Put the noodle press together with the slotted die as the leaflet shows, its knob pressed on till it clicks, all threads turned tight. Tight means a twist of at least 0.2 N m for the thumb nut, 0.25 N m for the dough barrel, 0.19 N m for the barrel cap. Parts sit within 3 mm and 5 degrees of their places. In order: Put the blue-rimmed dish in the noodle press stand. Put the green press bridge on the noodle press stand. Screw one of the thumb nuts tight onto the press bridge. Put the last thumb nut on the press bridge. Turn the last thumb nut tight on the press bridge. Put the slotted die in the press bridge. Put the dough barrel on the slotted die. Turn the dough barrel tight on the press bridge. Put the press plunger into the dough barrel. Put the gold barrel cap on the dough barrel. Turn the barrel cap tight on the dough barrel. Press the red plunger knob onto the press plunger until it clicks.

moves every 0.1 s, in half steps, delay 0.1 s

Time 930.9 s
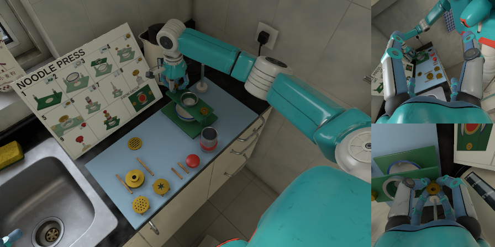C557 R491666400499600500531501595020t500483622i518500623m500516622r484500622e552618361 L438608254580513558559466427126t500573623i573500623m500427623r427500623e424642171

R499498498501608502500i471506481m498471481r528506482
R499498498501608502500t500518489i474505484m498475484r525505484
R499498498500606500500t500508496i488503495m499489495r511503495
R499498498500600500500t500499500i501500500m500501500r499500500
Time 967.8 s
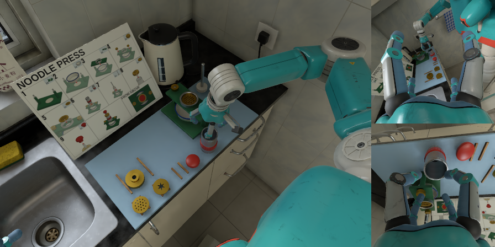C557 R518660355490599511401490505061t500463623i537500623m500537623r463500623e593608365 L438608254580513558559466427126t500573623i573500623m500427623r427500623e424642171

R507512485486464483500
R504508492494478492500
hold
hold
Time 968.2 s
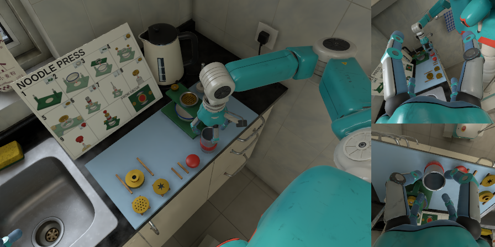C557 R519663352500600501402500482061t500463623i537500623m500537623r463500623e589609366 L438608254580513558559466427126t500573623i573500623m500427623r427500623e424642171

R502498499500500500500
hold
R502502499
R500512500498500501500
R499522498
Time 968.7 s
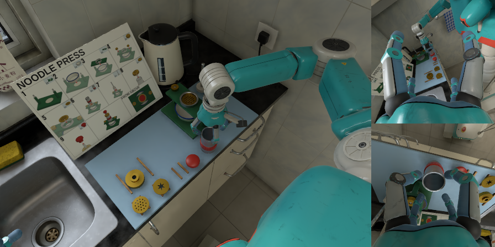C557 R519663352500600501402500482061t500463623i537500623m500537623r463500623e589609366 L438608254580513558559466427126t500573623i573500623m500427623r427500623e424642171

R499528498
R500528497
R500526497
R500518500t500505500i495500500m500495500r505500500
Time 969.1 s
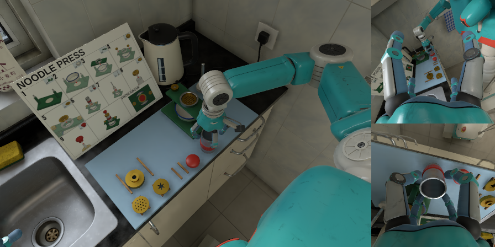C557 R519670352500600500402500482061t500463623i537500623m500537623r463500623e589612365 L438608254580513558559466427126t500573623i573500623m500427623r427500623e424642171

R500510500
R502504499t500505500i495500500m500495500r505500500
Rt500505500i495500500m500495500r505500500
Rt500505500i495500500m500495500r505500500
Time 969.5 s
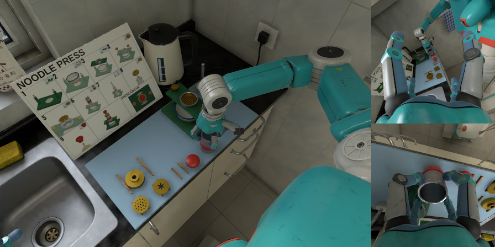C557 R519673352500600500402500482051t500468623i532500623m500532623r468500623e588614365 L438608254580513558559466427126t500573623i573500623m500427623r427500623e424642171

Rt500501500i495500500m500495500r505500500
Rt500505498i493500498m500494498r507500498
R500490500t500514495i481500493m500481493r519500493
R501476502500496500500t500522490i470500485m500471485r530500485
R500450503500486500500t500524489i468500483m500468483r532500483
